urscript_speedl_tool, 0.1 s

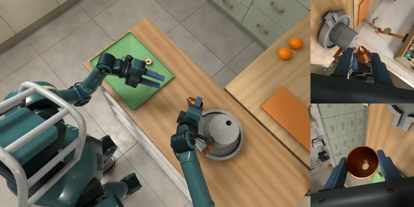R 158 864 282, 33 59 74, -21 81 -55, 56. L 20 864 384, 93 29 -21, 34 -91 24, 36. Base. Camera 1971, 1 95 32, 100 -1 0

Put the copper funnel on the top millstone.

speedl(in_tool([0.071, -0.009, 0.004, -0.09, 0.42, -0.61]), a=5) # right
rq_move(148) # right
speedl(in_tool([0.000, 0.000, 0.000, 0.00, 0.00, 0.00]), a=5) # left
rq_move(171) # left
set_base([0.000, 0.000, 0.00])
